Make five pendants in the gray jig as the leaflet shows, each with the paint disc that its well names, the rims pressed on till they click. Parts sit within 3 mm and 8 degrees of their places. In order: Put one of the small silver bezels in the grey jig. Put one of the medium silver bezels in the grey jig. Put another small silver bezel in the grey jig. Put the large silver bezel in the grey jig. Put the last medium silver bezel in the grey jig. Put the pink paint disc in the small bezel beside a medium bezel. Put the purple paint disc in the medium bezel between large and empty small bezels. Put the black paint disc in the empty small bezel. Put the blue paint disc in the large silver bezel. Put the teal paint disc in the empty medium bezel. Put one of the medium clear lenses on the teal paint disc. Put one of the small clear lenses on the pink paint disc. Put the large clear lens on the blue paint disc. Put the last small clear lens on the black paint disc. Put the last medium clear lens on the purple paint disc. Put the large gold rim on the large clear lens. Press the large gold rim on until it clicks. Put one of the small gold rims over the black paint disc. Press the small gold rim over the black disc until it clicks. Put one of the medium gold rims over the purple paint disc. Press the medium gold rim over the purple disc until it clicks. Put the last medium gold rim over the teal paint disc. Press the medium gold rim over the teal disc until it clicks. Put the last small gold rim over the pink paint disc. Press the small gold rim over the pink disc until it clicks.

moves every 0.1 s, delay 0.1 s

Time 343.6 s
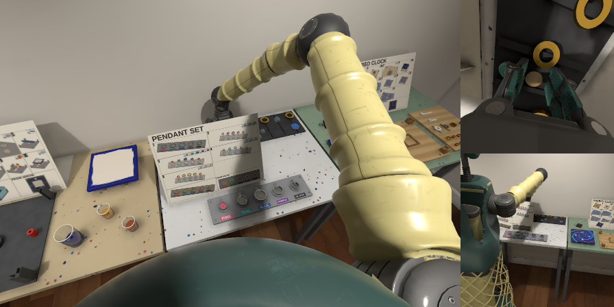C551 R492698442500600500473500596044e554557381 E484551

hold
hold
hold
R500503499
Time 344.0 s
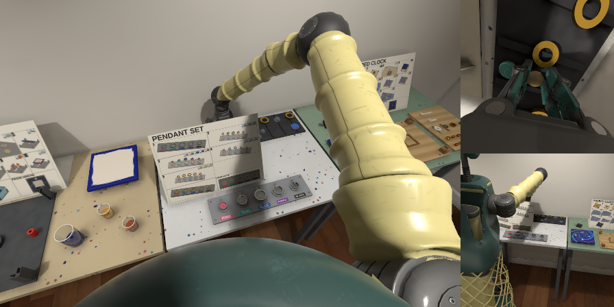C551 R492698442500600500473500596028e554557381 E484551

hold
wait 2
R500500499
R500499499499501500512
R500499499
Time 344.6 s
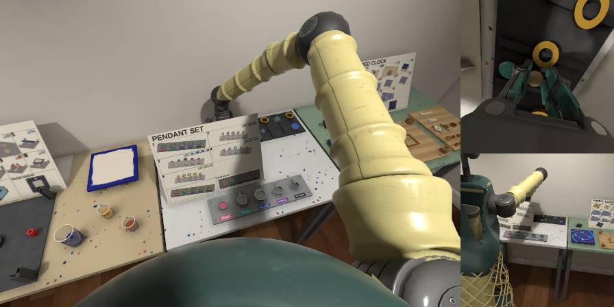C551 R492698442500600500473500596028e554556381 E484551

R500499500500500500500
hold
R500499500
hold
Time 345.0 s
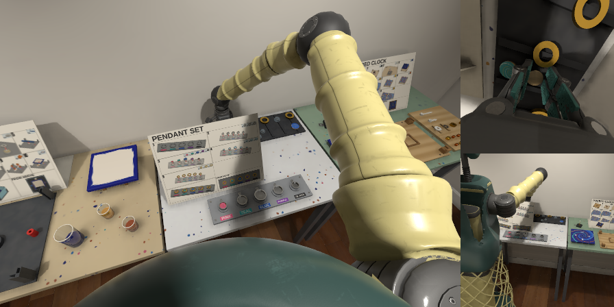C551 R492697442500600500473500596036e554557381 E484551

hold
R500500499
hold
R500502499
R500504499
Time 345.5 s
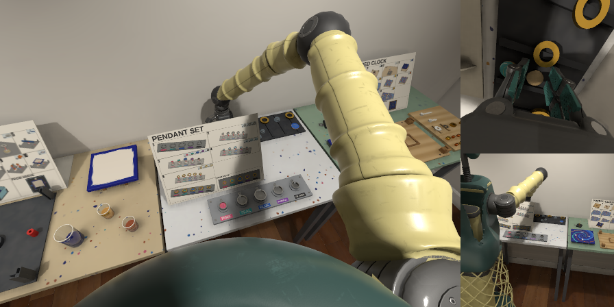C551 R492698442500600500473500596041e554556381 E484551

R500504499
hold
hold
R500499500500500500487
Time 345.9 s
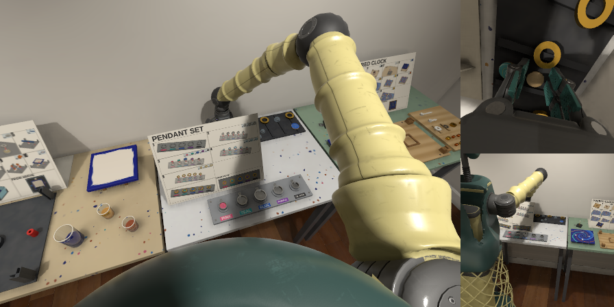C551 R492699441500600500473500596041e554557381 E484551

hold
hold
hold
hold
R499500499500500500493
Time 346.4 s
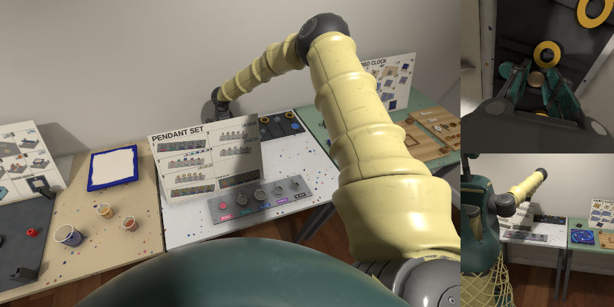C551 R492699442500600500473500596033e554557381 E484551

R499500499500500500504
hold
R500500500
hold
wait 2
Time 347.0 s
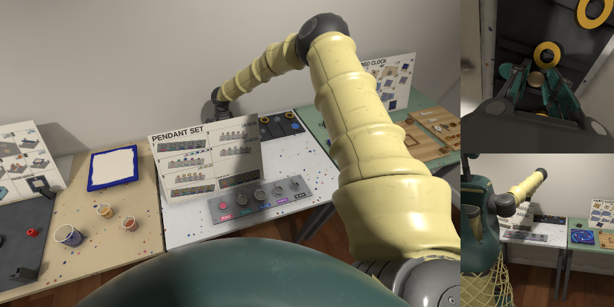C551 R492699441500600500473500596032e554557381 E484551

hold
R500498500
R500495500
R500490500
R501485499500502500500
R505482499500512500500e506484497
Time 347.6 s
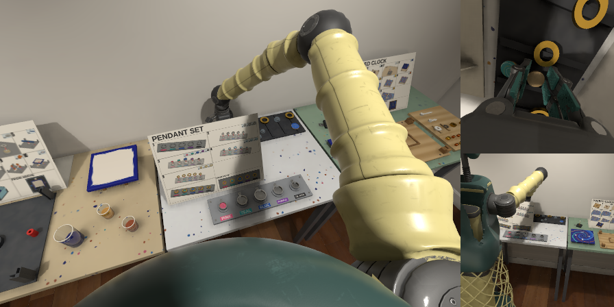C551 R492696442500600500473500596032e554556380 E484551

R512482498500523500500e508480496
R522489496500531500500e509480496
R530496495500535500500e509482496
R533500495500537500500e510485496
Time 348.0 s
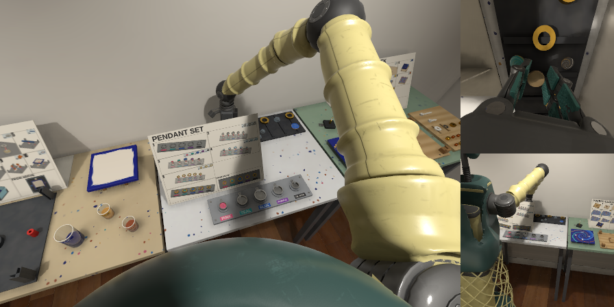C551 R499690440500600500509500600032e557548379 E484551

R534501495500538499500e508486496
R531501496500538499500
R526502498500537500500
R520503500500537500500
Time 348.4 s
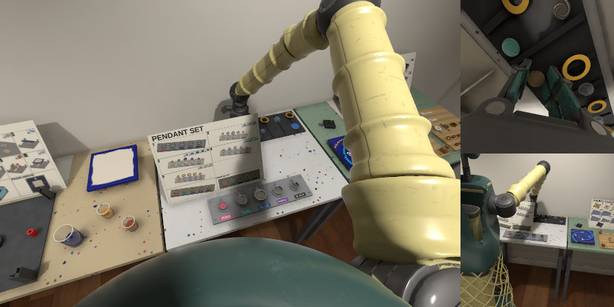C551 R513691439500600500561500579032e560541377 E484551

R516505502500537499500
R510504503500535499500
R506502501500530500500
R502500500500518500500
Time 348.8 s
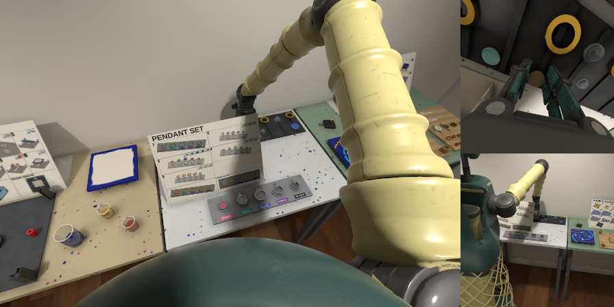C551 R519692439500600500593500537032e557538377 E484551

hold
hold
R500500500500500500500
hold
hold
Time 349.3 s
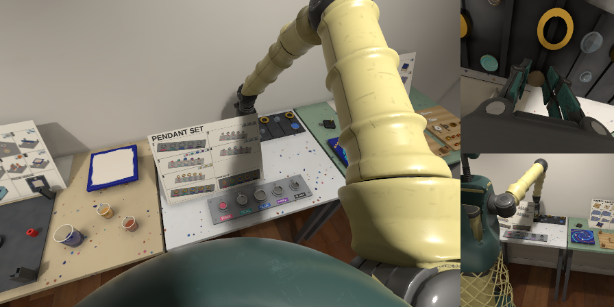C551 R520693439500600500596500527032e555538376 E484551

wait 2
R500504499
R501507499
R501508500
R500507500
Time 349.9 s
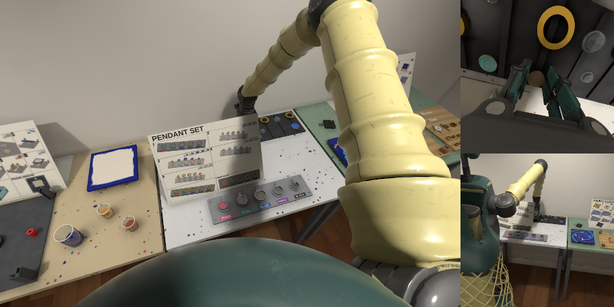C551 R520694439500600500596500527032e555539377 E484551

R500506500
R500504500
hold
R499501499500500500510
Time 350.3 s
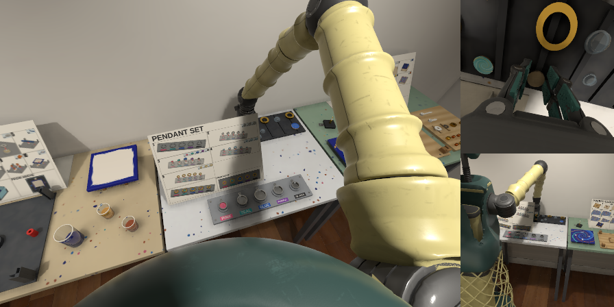C551 R520697439500600500596500527032e554541377 E484551

R499501500500500500508
Re503501500
R500499500
hold
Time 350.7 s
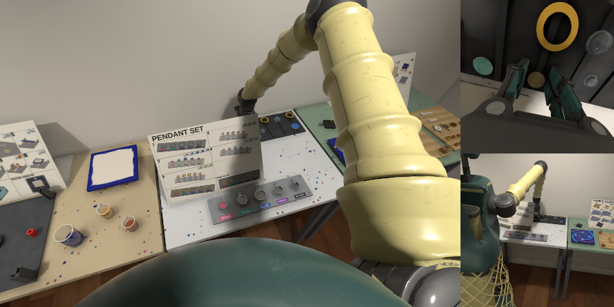C551 R520697439500600500596500527041e555542378 E484551

R499500502
R498500504
R498502505
R499502505
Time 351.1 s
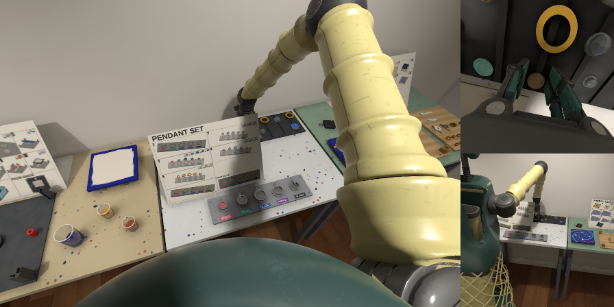C551 R520697440500600500596500527041e555542378 E484551

hold
R499500501
hold
R499500499500500500489
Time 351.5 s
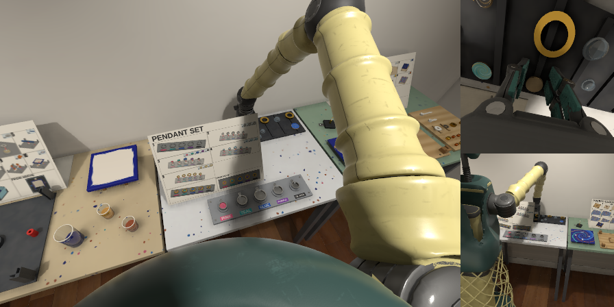C551 R519698442500600500596500527041e554544378 E484551

R500500499
hold
hold
hold
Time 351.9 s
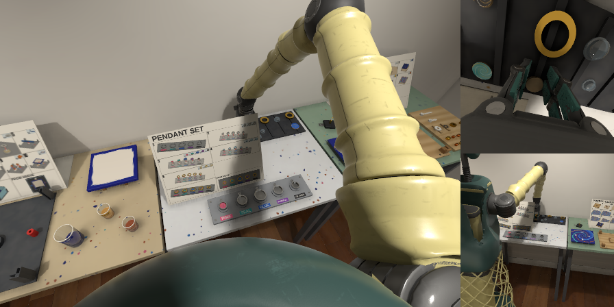C551 R519698442500600500596500527032e554544378 E484551

R500500500501500500496
hold
R500500500500500500500
hold
hold
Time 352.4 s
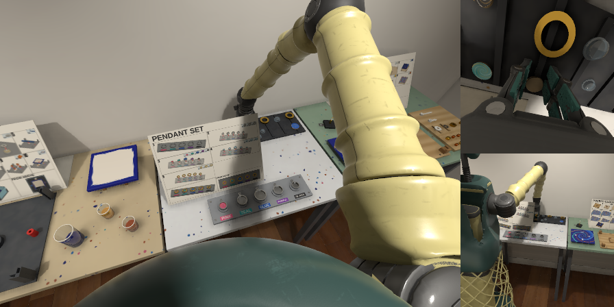C551 R520698442500600500596500527032e554544378 E484551

R499495500
R500488499
R503477499
R508470497
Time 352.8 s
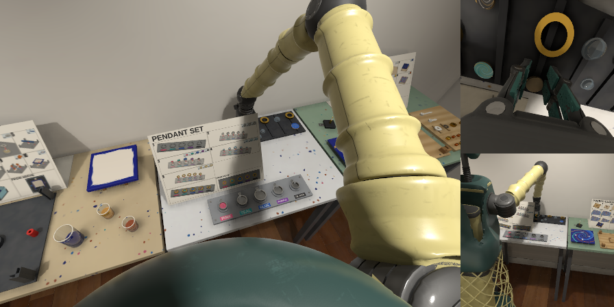C551 R519696441500600500596500527032e555542377 E484551

R522470492
R536476486e531472488
R544484481501500500500e536476488
R546492476503500501500e532477487
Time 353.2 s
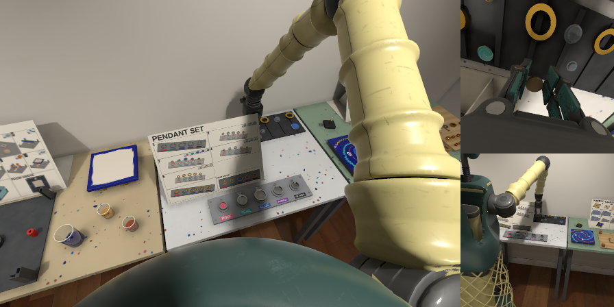C551 R529684438500600501596500527032e563530374 E484551

R541497469508500502500e519471485
R533499463513500504500
R523500460515500504500
R514502459515500504500
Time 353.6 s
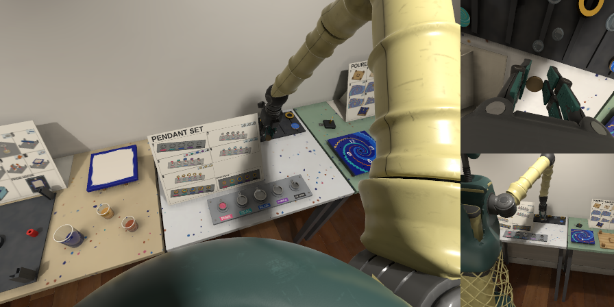C551 R547682423495599515596501527032e567515366 E484551

R509503458515500504500e431485496
R508505456515500505500e443499500
R509507455516500505500e456511504
R509511453518500505500e466525511
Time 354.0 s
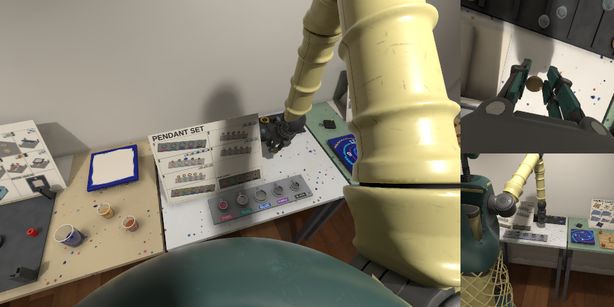C551 R551683407490593535596500527032e548511365 E484551

R506514456518500505500e480538516
R503516462518500506500e494547520
R502516470517500506500
R502512480513500504500
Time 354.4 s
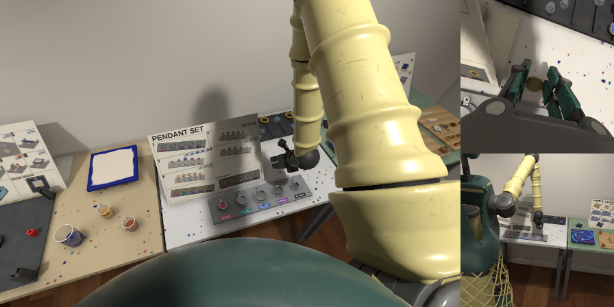C551 R554689387483578560596500527032e539529373 E484551

R501508489508500503500
R499504496504500502500
R499501498
hold
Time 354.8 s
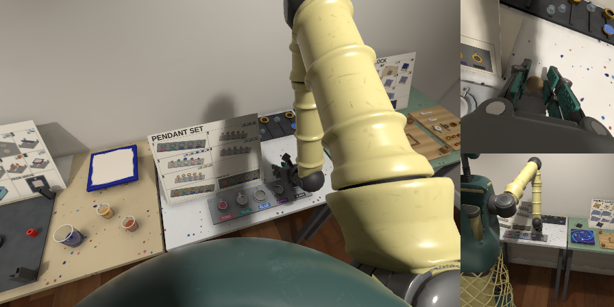C551 R554691383481571568596500527032e541536376 E484551

hold
hold
hold
R499500500
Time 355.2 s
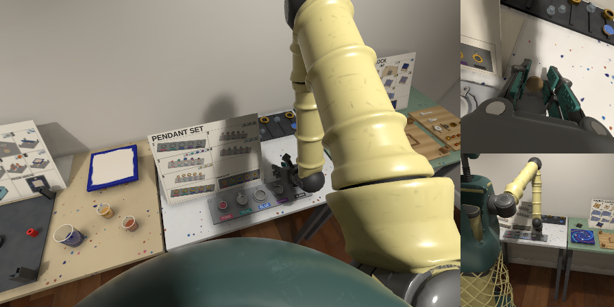C551 R555691383481571568596500527032e541536376 E484551

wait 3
R501501499
R502503499
R502505499
R502505499
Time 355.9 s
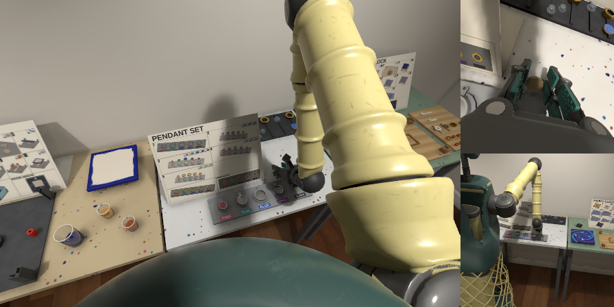C551 R555692383481571568596500527032e542537376 E484551

R501505498
R500505498
R500505497
R500503497
